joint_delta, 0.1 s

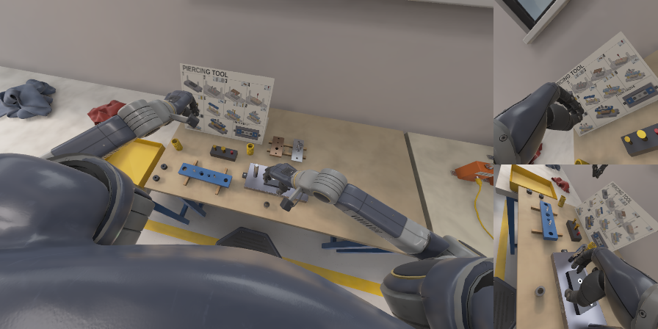R joints 61 50 -115 120 36 -53 21, 333 -26 111, -4 9 -99, 63 78 4, 44, tips 15 17 125, 24 76 125, 6 77 125, -10 41 67, -21 39 60. L joints 91 74 -98 124 30 -50 53, 473 309 253, 34 2 -94, -94 -5 -34, 0, tips 15 -41 124, 24 -50 125, 6 -50 125, -10 -41 61, -22 -40 55. Torso joints 710. Base. Head 14 62. Camera 95 17 692, 45 11 -88, 24 -97 0

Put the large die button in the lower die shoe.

R471565492494596558395501t500500500i500500500m500500500l500500500 Lt501496499i499503499m499502498r500500500l500500500 B500500500 E500499
